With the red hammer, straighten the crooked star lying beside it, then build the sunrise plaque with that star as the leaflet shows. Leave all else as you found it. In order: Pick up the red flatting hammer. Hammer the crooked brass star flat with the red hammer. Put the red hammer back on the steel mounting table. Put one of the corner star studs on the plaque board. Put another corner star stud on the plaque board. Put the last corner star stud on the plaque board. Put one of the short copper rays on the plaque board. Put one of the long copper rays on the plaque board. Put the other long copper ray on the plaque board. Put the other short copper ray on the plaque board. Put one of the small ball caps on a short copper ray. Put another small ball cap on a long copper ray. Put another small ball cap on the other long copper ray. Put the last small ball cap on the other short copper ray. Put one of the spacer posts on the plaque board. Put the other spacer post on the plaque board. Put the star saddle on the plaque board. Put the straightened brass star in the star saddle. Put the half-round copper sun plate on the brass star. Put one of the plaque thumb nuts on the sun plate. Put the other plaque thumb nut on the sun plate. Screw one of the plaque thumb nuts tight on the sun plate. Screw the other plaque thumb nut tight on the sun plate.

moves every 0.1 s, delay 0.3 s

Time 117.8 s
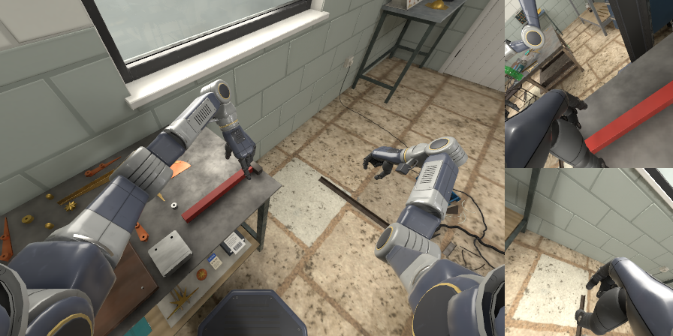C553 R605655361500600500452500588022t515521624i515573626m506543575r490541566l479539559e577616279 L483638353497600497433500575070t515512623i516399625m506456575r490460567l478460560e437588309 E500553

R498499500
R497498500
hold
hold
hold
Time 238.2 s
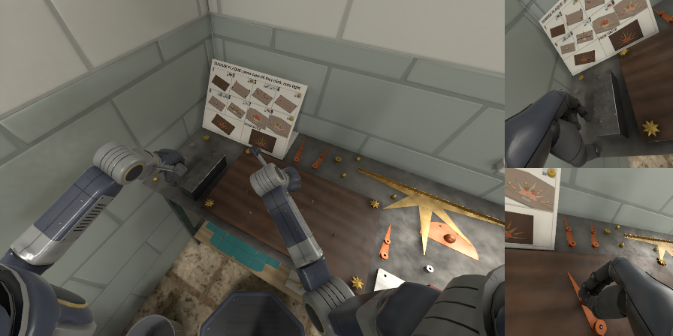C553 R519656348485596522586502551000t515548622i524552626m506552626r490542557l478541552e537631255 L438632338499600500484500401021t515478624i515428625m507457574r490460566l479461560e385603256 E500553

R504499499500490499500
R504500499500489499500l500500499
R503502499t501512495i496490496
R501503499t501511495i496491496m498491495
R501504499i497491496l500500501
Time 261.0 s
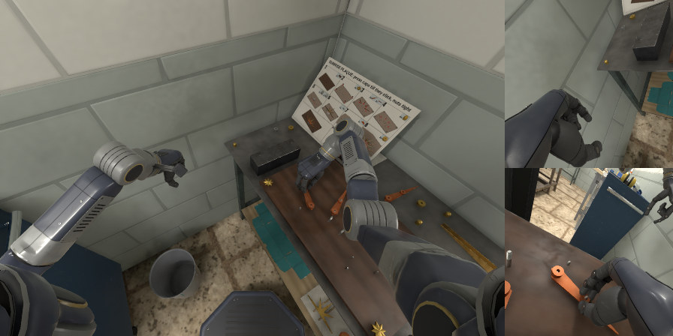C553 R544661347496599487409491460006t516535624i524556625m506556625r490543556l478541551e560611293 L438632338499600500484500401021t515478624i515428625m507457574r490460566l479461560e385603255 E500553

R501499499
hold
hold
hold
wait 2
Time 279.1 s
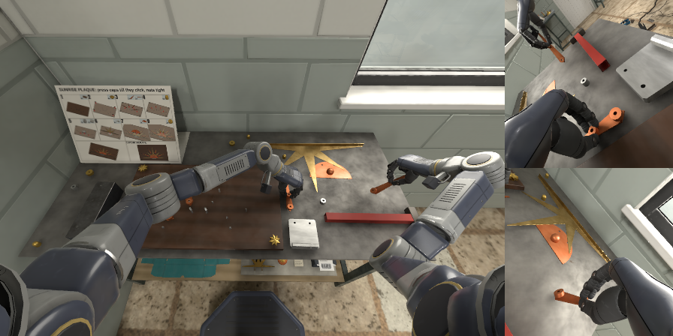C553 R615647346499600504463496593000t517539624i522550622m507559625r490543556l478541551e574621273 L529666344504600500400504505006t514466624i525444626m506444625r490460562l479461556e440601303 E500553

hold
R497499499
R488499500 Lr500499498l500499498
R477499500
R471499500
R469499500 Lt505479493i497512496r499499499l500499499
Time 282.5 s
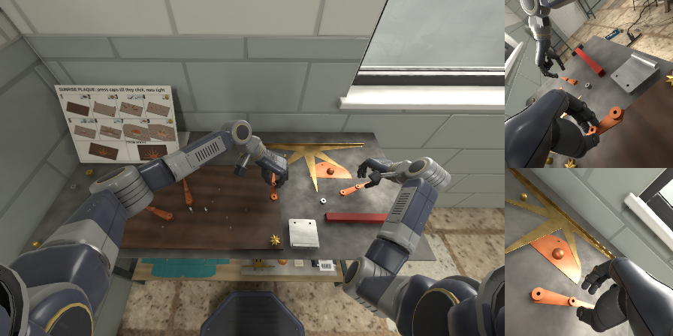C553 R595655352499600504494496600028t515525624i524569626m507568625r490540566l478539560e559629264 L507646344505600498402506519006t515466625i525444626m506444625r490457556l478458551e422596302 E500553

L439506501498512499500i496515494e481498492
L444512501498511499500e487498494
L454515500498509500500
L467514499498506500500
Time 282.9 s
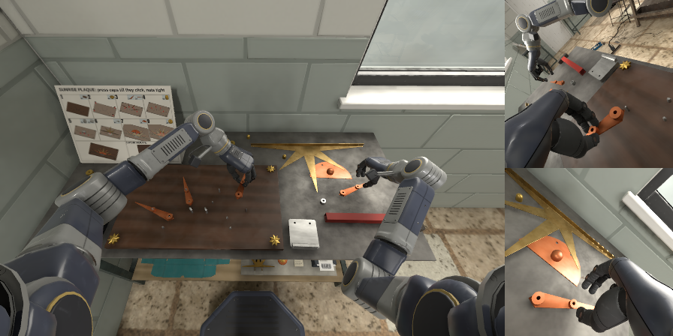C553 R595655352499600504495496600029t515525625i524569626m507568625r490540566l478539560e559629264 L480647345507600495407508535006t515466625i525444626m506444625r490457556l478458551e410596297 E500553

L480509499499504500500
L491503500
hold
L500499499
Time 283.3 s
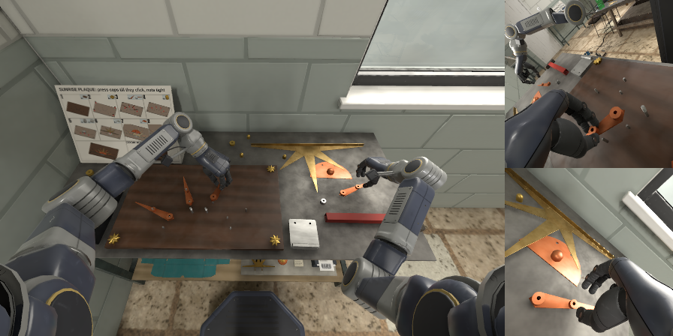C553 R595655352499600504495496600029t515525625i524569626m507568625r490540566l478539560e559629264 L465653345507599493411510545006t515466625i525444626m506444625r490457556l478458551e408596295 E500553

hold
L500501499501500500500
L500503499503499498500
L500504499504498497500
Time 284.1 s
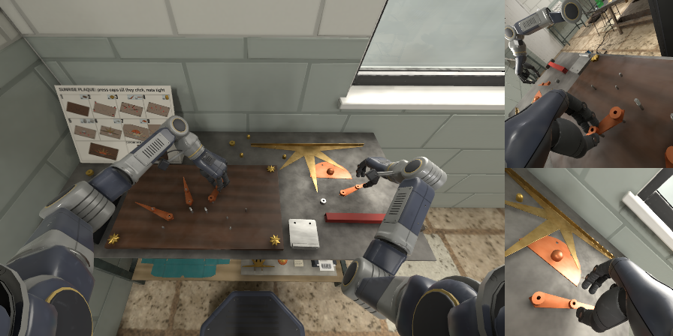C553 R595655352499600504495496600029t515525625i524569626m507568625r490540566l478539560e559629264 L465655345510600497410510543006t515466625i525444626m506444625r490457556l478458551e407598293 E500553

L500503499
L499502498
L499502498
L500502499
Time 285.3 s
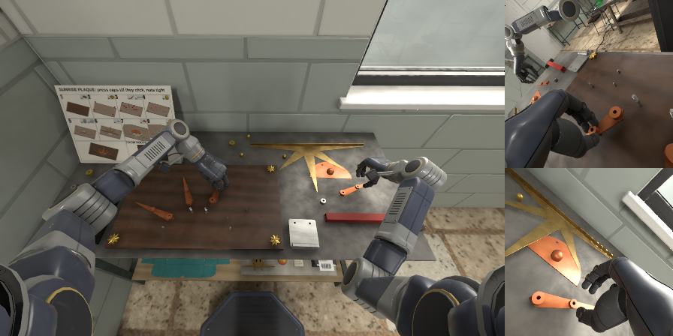C553 R595655352499600504495496600029t515525625i524569626m507568625r490540566l478539560e559629264 L465657345510599497411510545007t516466625i522443626m506445625r490457556l478458551e408599293 E500553

L498503499
L498504499
R499499499 L498504498t502480493i497517493m499508496
hold
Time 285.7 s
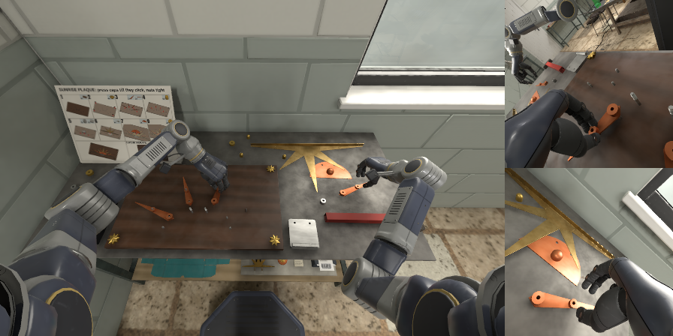C553 R595655352499600504495496600029t515525625i524569626m507568625r490540566l478539560e559629264 L465659345510599497411510545007t517465625i524442626m507445626r490457556l478458551e408599293 E500553

hold
hold
L498501498500502500500
L498501498500504500500t505481493m499510495
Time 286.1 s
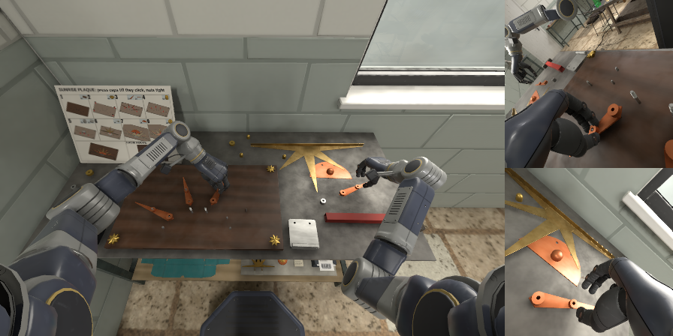C553 R595655352499600504495496600029t515525625i524569626m507568625r490540566l478539560e559629264 L465659346510599497411510545006t516465625i525443626m507444626r490457556l478458551e408599293 E500553

L498500498500505500500
L498500498500506500500
L498500498500506501500
L498500498500505501500
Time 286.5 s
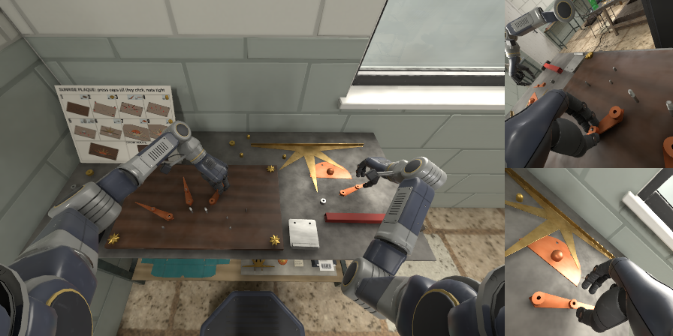C553 R595655352499600504495496600029t515525625i524569626m507568625r490540566l478539560e559629264 L465660345510599497414510549006t516465625i525443626m506444626r490457556l478458551e409599294 E500553

hold
hold
R499506499 L497503498
R499514499500501499500 L497505498
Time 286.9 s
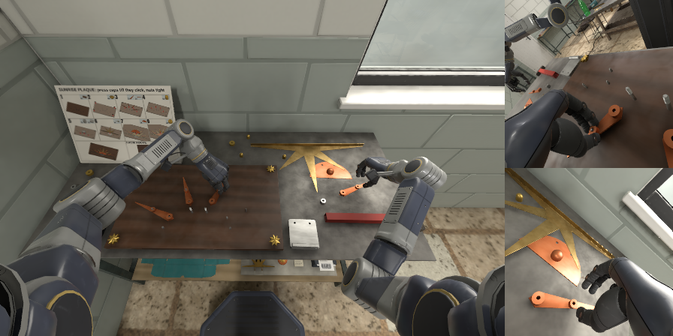C553 R595655352499600504495496600029t515525625i524569626m507568625r490540566l478539560e558629264 L465660345510599496417510555007t517466625i525443626m506445626r490457556l478458551e411598296 E500553

R499519499 L497506498
R499520499t500502500i500499500 L497505498e502497503
R499517499t501507499i500497499m500498499l501500499
R499513499t500502500i500498500m500498500l501500500 L497504498
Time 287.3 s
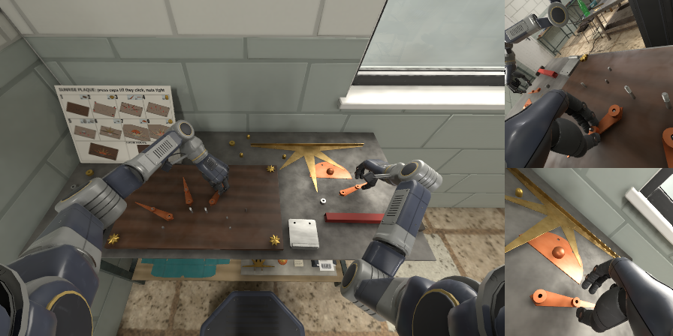C553 R595661352500600504496496600029t515525625i524569626m507568625r490540566l478539560e558630262 L465661345510599496417510555006t517465625i525443626m506445626r490457556l478458551e412598296 E500553

R499506499t500506499i499497500m500497500r500500499l500500499 Lt502480493i495517493m499508496
Rt500498500i500499500m500499500r499500500l500501500
Rt500502500i500497500m500497500r500500501l500501500
R499500500t500502500i500495500m500496500r500500501l500500501
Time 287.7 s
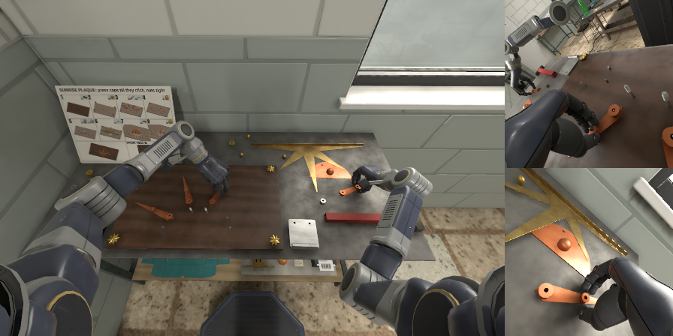C553 R595667353500600504496496600022t515529624i524566625m507566625r490540566l479539559e557630262 L465662346510599496417510555006t516465625i524442626m506445626r490457556l478458551e412598297 E500553

Rm500496500 Lt504482494i499516494m500509495
Rt500503500i500495500m500495500
Rt500503500i500495500m500495500 Li498517493
Rt500503500i500495500m500495500
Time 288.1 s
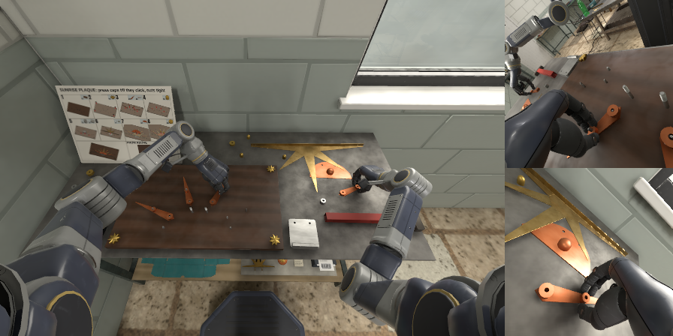C553 R595667353500600504496496600016t515531624i523562625m507562625r490540566l478539560e557630262 L465662346509599496417510555006t515465625i522442626m505444626r490457556l478458551e412598297 E500553

Rt500504500i500495500m500498500
Rt500499500i500495500m500501500
Rt500505499i500498499m500497499r500500499l501500499
Rt501512496i499495497m499494497r500500497l501500498
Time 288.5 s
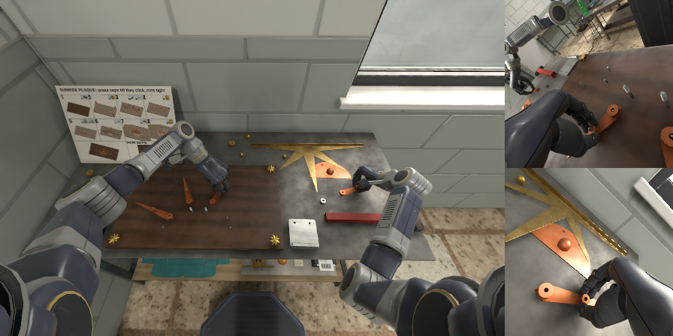C553 R595666353500600504496496600011t515532625i524557626m507559626r490540566l478539560e557630262 L465662346509600496417510555006t515465625i523442626m506444626r490457556l478458551e412598297 E500553

Rt502520493i498492496m499491496l501500497
Rt502520493m499490496r500500497 Lt502482493i497518492
Ri498492497r500500497l501500497
Rr500500497 Lt502482494i498517493
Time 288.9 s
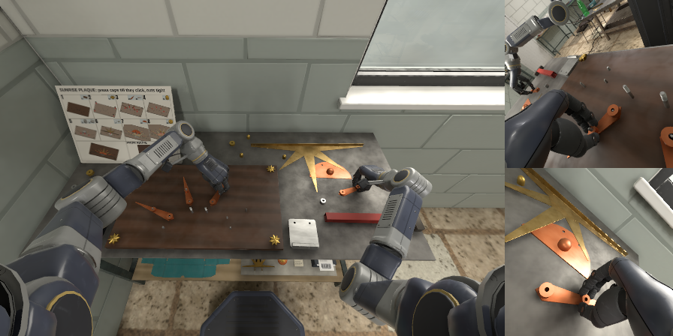C553 R595667353500600504496496600008t515534624i524555625m506558625r490540564l479539558e557630262 L465662346509600496417510555006t515465625i523442626m506444626r490457556l478458551e412598297 E500553

Rm499490495r500500497l500500498
Ri498491497r500500497l500500498
hold
Rr500501497l500501498
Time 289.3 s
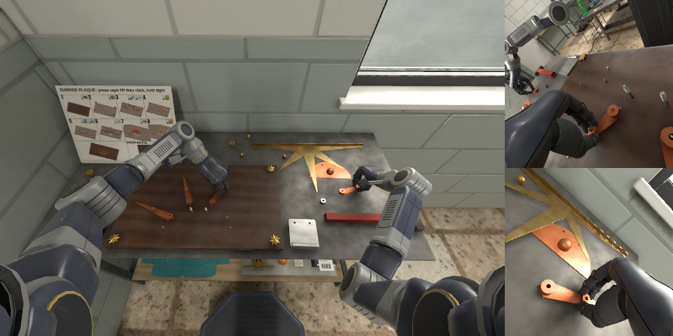C553 R595666353500600504496496600007t515535624i524555625m506558625r490540561l479539555e557630262 L465662346509599496417510555006t516465624i524442626m506444625r490457556l478458551e412598297 E500553

hold
R500499499
R500492499r499501499l500501499 L498504498
R500481500 L498505498t500486496i497513495m500507497
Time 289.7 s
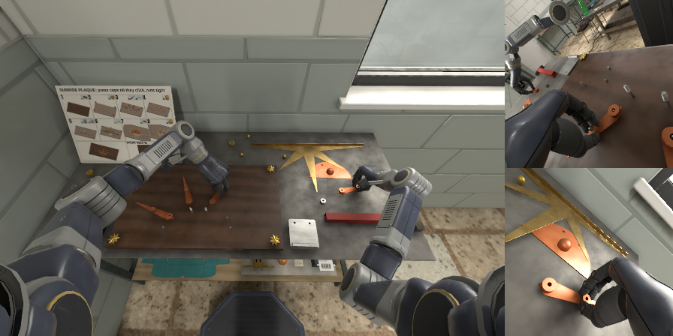C553 R595667353500600504495496600006t515535624i524555625m505558625r490540558l479540553e557630262 L465662346509599496417510555006t516465625i524442626m506444625r490457556l478458551e412598297 E500553

R499467500 Lt500495499i499504499m500502499
R499456500t501516494i497491496r500502499l500501499 Lt500501500i500499500m500499500
R499449500 Lt500503500i500498500m500498500
R500448500 L498503498t500505500i500497499m500497499
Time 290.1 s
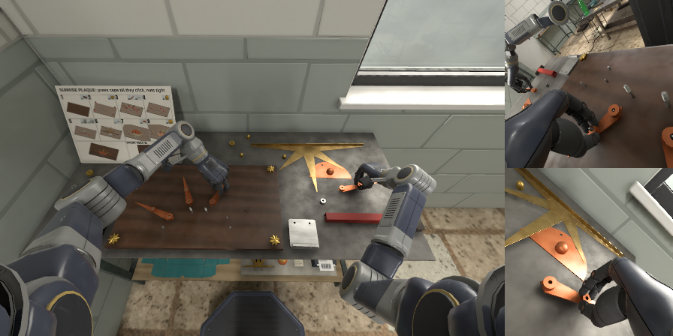C553 R595659352500600504496496600005t516536624i524555625m505558625r490541557l478541552e558630263 L465662346509600496417510555007t516465625i524442626m506444626r490457556l478458551e412598297 E500553

R500452499 L499496498t500506501i500496500m500496500
R500458499 L499487498t500514500i499488499m500488499r500502504l500502504
R499467499 L500475498t500510500i499491499l500501503
R499476499 L500470498t499505500i499495500m500494500r500502507l501502506
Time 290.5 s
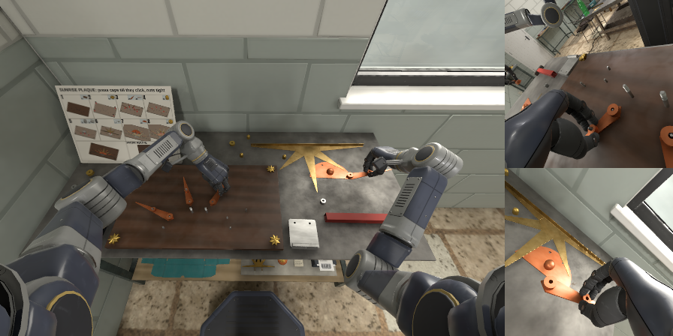C553 R595638352500600504496496600006t516536624i523555625m505557625r490543556l478542551e562626270 L464661345509600496417510555013t516468624i525438626m506440625r490457556l478458551e412597297 E500553

R500487498 L500474498t499500500r500500504l500501503
Rt500516494 L500482499i500501500r500500504
L500490499t500499500l500500502
Lm501500500r500500502l501501502
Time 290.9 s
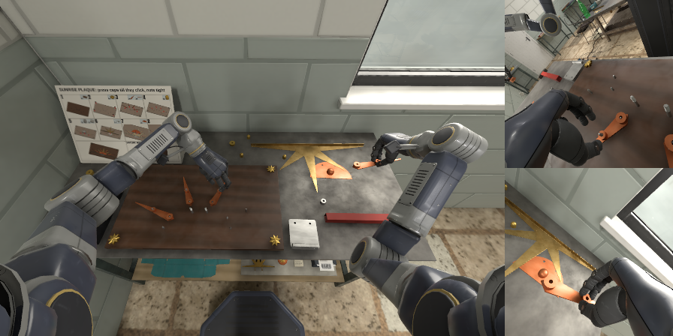C553 R595627352501600504496496600006t516536624i523555625m505557625r490543556l478542551e564623274 L464650345509600496417509555031t515477624i524430626m506431625r490459562l479461556e408595296 E500553

Lr500500502l501500502
Ll500500502
Lr500501501
Ll500500501
L500500499
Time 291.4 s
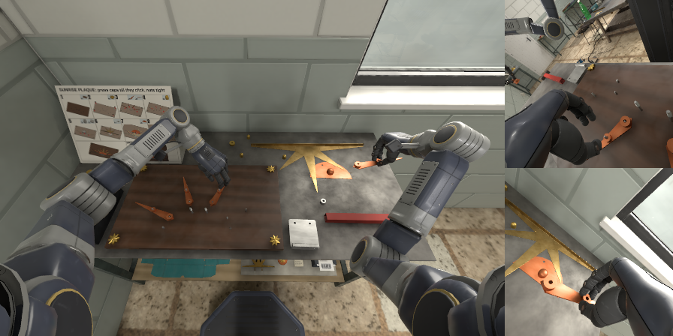C553 R595627352500600504496496600006t515535624i523555625m505557625r490543556l478542551e564623274 L464648345509600496417510555030t515476624i524431625m507431625r490459566l479461559e408594296 E500553

hold
Rt499516494m501490495
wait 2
R499499500
R495498501
R488495504
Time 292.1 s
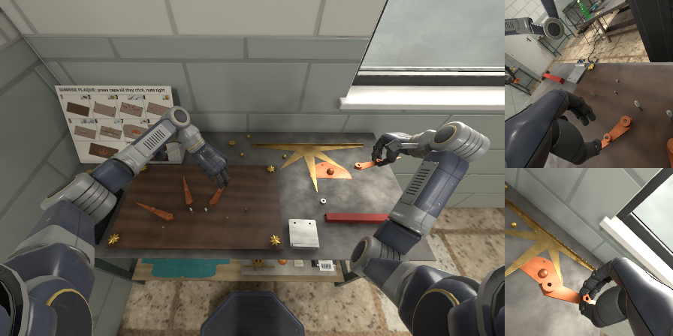C553 R595627352500600504496496600006t514535624i523555625m507558625r490543556l478542551e564623274 L465648345509600496417510555030t515476624i524431625m507431625r490460566l478461560e408594296 E500553

R480492506e501500501
R472489509501500501500e503500501
R464488510e501499502 Le500496503
R456487510e500498503
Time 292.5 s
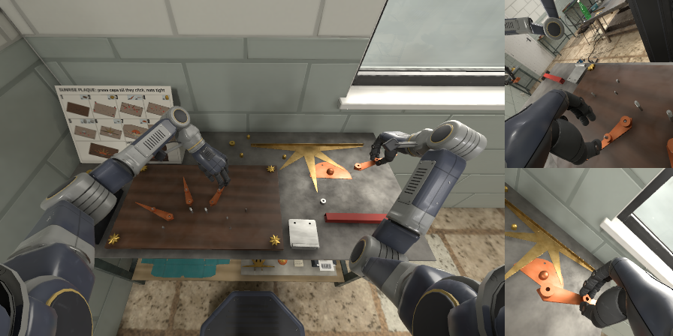C553 R591626354500600504496496600006t513535624i523554625m507558625r490543556l478542551e564623275 L464648345509600496417510555030t515476624i524431625m507431625r490460566l478461560e408595296 E500553

R449487509t502517494e501498503
R443488506500500501500e501498504 L500500498
R439489503e501497505
R436490499501500501500e502496506
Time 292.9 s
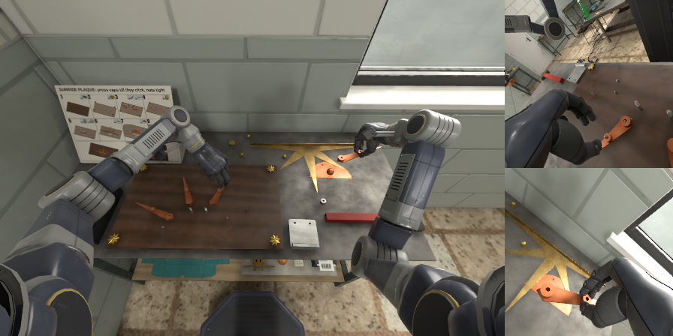C553 R575621358500600504496496600006t513535624i523554625m507558625r490543556l478542551e565623275 L464648345509600496417510555030t515476624i524431625m507431625r490460566l478461560e407593297 E500553

R434493493501500502500e502496507
R434497488e502495508
R436499483500501501500e502494510
R438501478501501501500t503517494e501493511
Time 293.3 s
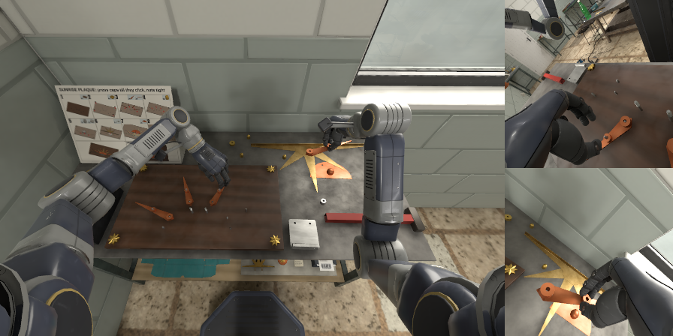C553 R547617359499600505496495600006t514535624i523554625m507558625r490543556l478542551e565621278 L465648345509600496417510555030t515476624i524431625m507431625r490460566l478461560e408594297 E500553

R442505474e501493511
R448507471500500502500e501491512
R454509469500500502500e500491512
R460510469e499491512
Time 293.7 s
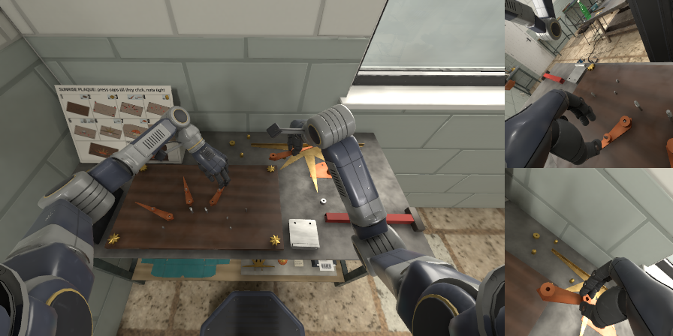C553 R520617351498600506497494600006t514535624i523555625m507558625r490543556l478542551e566618282 L465648345509600496417510555030t515476624i524431625m507431625r490460566l478461560e408594297 E500553

R466510469500500502500e498492511
R472510470e497493510
R478509473e497493509
R484508477e498494508
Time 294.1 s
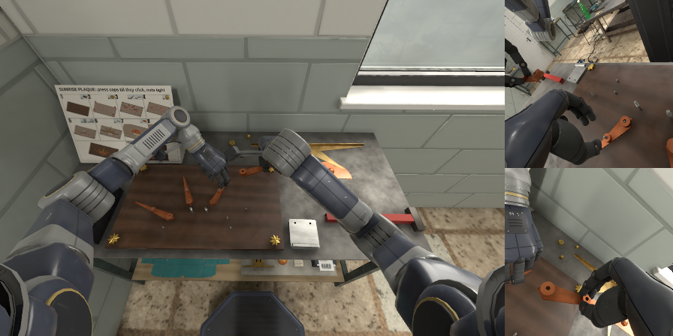C553 R500622338496600507497493600006t514535624i523555625m507558625r490543556l478542551e565615287 L465648345509600496417510555030t515476624i524431625m507431625r490460566l478461560e408594297 E500553

R489506483e498495506
R493504488e499497504
R497501493
hold
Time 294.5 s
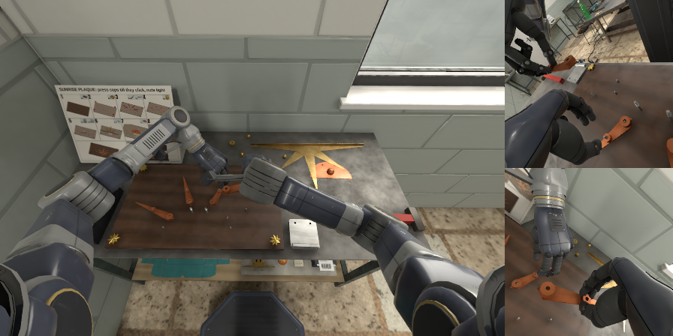C553 R491626328495600507497493600006t514535624i523555625m507558625r490543556l478542551e564612291 L465648345509600496417510555030t515476624i524431625m507431625r490460566l478461560e408593297 E500553

hold
hold
hold
hold
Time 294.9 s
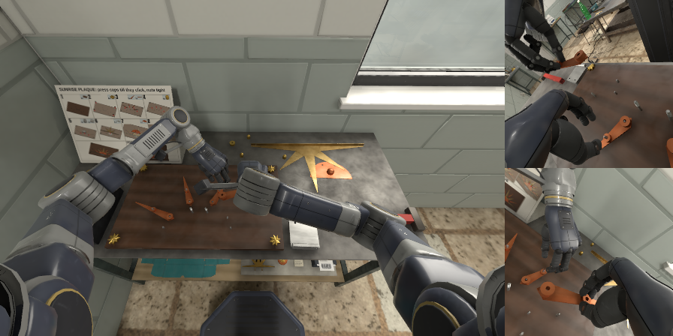C553 R490627325495600507497493600006t514535624i523555625m507558625r490543556l478542551e564612291 L465648345509599496417510555030t515476624i524431625m507431625r490460566l478461560e408594297 E500553

hold
R501499499
hold
Rt504517494m499489494
hold
R500500499
R500507499 L500493499
R501516499501500501500t500518494m499491497 L500485499
R501528499 L501477499
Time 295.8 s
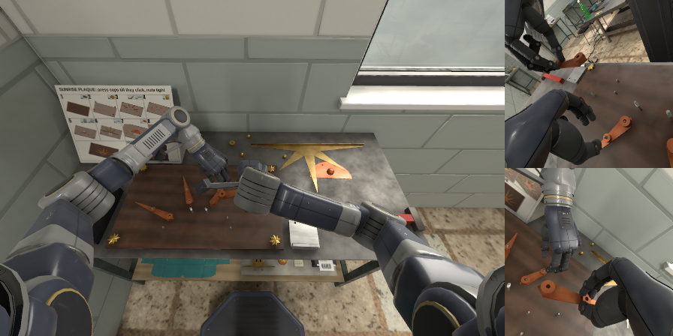C553 R490627326495600507497493600006t516534624i523555625m507557624r490543556l478542551e564612291 L465648345509599496417510555030t515476624i524431625m507431625r490460566l478461560e408594297 E500553

R501537499e510512482 L501473499
R500539499e509510483 L500475499
R500536499e507509484 L500482499
R500528499501499500500t498517494m500491496e505507487 L500489499
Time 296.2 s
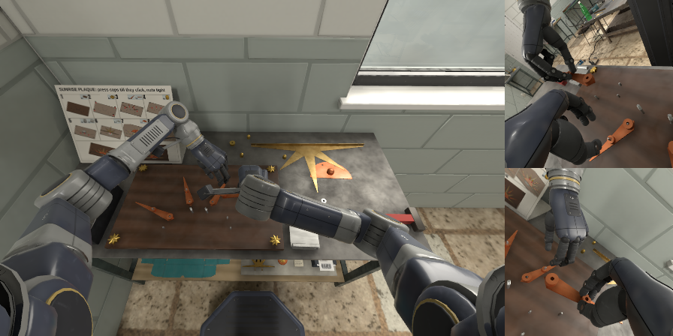C553 R490636326494600507497493600006t517535624i523555625m506556624r490543556l478542551e567617284 L465641345509600496417510555030t515476624i524431625m507431625r490460566l478461560e406591297 E500553

R501520499e504505491
R501511499e502502495
R501504499
hold
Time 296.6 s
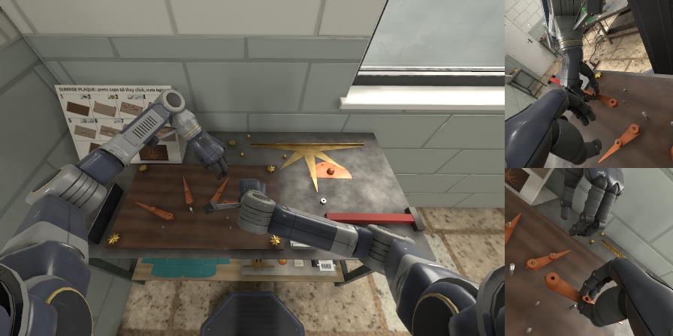C553 R490651326494600508496492600006t517535624i523554625m506557625r490543556l478542551e569620279 L465634345509600496417510555030t515476624i524431625m507431625r490460566l478461560e405589298 E500553

hold
R500499499499495502500
R501499499499488504500t498518493i499493497
R502499500498482505500
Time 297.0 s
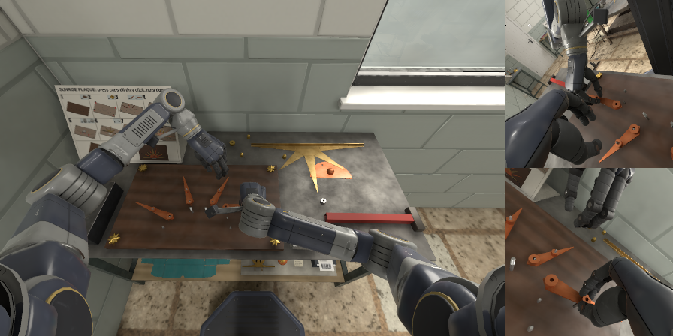C553 R490653326494600508496492600006t517534624i523554625m507557625r490543556l478542551e570620278 L465634345509600496417510555030t515476624i524431625m507431625r490460566l478461560e405589298 E500553

R502500500497480506500e528487499
R501500500498483506500
R501499499499487505500
R500499499499493502500
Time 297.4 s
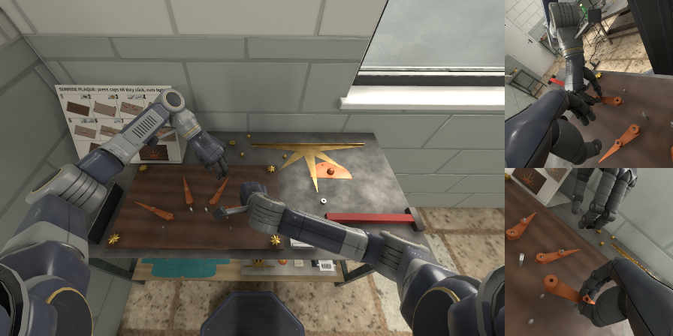C553 R490653326488599503477494597006t516535624i524554625m507557625r490543556l478542551e579617276 L465634345509599496417510555030t515476624i524431625m507431625r490460566l478461560e405589298 E500553

hold
hold
hold
R501503499500503502500
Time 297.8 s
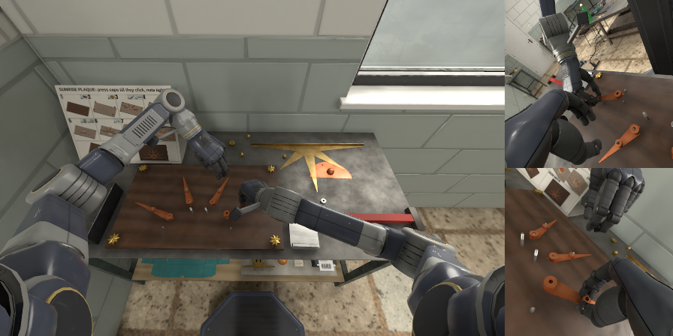C553 R489653326483598499462494592006t516535624i524554624m507557625r490543556l478542551e583614277 L465634345509600496417510555030t515476624i524431625m507431625r490460566l478461560e405589298 E500553

R501507499500505503500
R501506499500503502500
R501503499
R501502499
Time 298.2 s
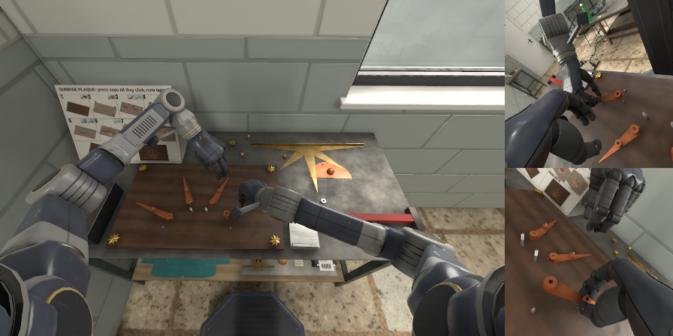C553 R489654326481598499465494593006t516535624i524554624m507557625r490543556l478542551e583616274 L465634345509600496417510555030t515476624i524431625m507431625r490460566l478461560e405589298 E500553

R500503499
R500503499
R500503499
R500502499
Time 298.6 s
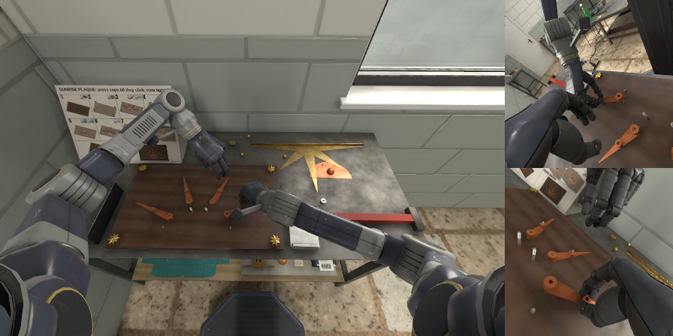C553 R490656326480598500466493594006t516535624i524554624m507557625r490543556l478542551e583616273 L465634345509600496417510555030t515476624i524431625m507431625r490460566l478461560e405589298 E500553

R501502499
hold
R500500499
Rt498517493i499495498m499489494
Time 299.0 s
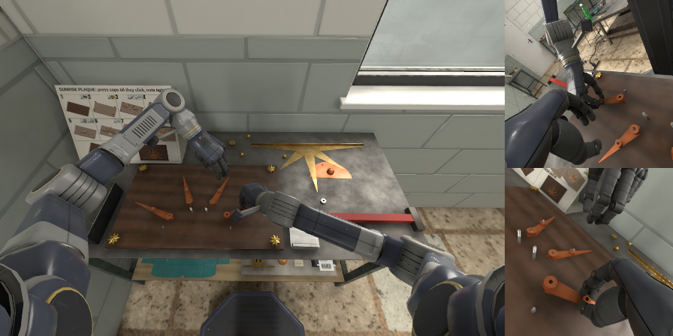C553 R489658326480598500466493594006t516535624i524554624m507557625r490543556l478542551e583617273 L465634345509600496417510555030t515476624i524431625m507431625r490460566l478461560e405589298 E500553

hold
hold
R500500499
R500501499500501501500
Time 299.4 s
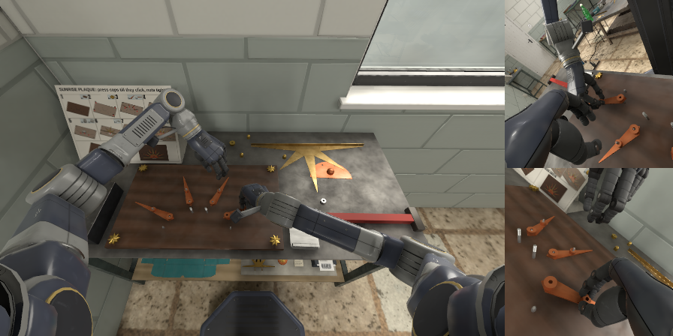C553 R490658326480598500466493594006t515535624i524554624m507557625r490543556l478542551e583617273 L465634345509600496417510555030t515476624i524431625m507431625r490460566l478461560e405589298 E500553

R500502499
R501502499
R501502499
R501503499
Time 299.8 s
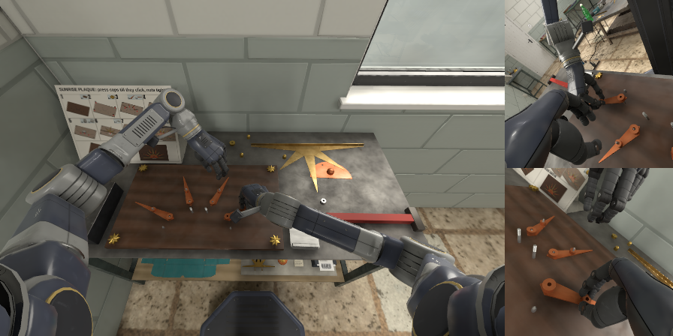C553 R489659326479598500467493594006t515534623i524553624m507557625r490543556l478542551e583617272 L465634345509600496417510555030t515476624i524431625m507431625r490460566l478461560e405589298 E500553

R500503500
R500502500
R501501499
hold
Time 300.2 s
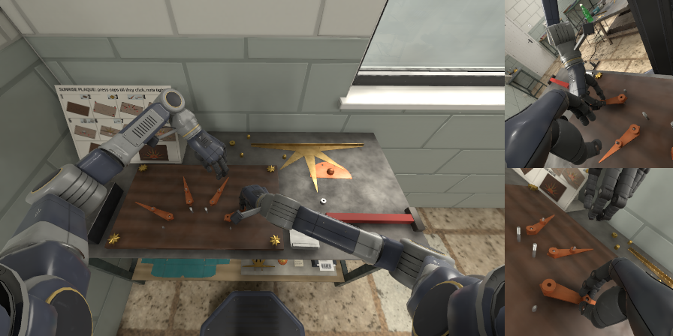C553 R489660326479598500467493594006t515535623i524553624m507558625r490543556l478542551e582618271 L465634345509600496417510555030t515476624i524431625m507431625r490460566l478461560e405589298 E500553

Rt500518494
hold
R501501500
R501505500501500499500
R501508500e499499502
